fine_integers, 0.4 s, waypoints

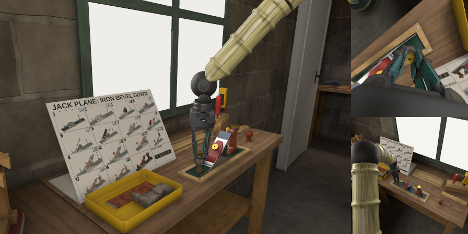R 828 -182 87, 0 -1 -100, 99 17 0, 19. Base. Camera 773 658 426, 17 -95 -26, -98 -18 3
82755,-18220,8749,20234,23935,-96,1892,0,0,0

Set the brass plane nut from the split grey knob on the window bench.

82776,-18245,8713,7553,30532,-95,931,-4,3,0
